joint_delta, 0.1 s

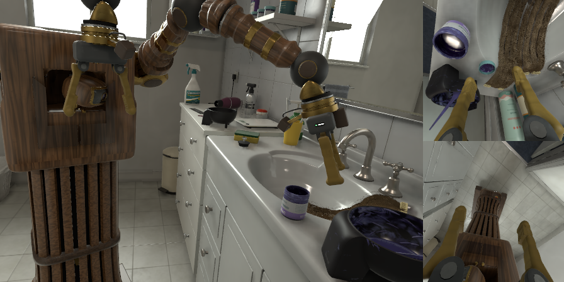R joints 128 13 75 103 125 77 -98, 365 6 180, 0 0 -100, 0 -100 0, 100. L joints 123 -7 -34 69 37 -40 -4, 646 392 99, 36 21 -91, -48 88 1, 71. Torso joints 332. Camera 922 -125 285, -78 56 -27, 56 82 9

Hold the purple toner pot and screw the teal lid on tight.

R500500500500501500500500 L426513490412501509545500
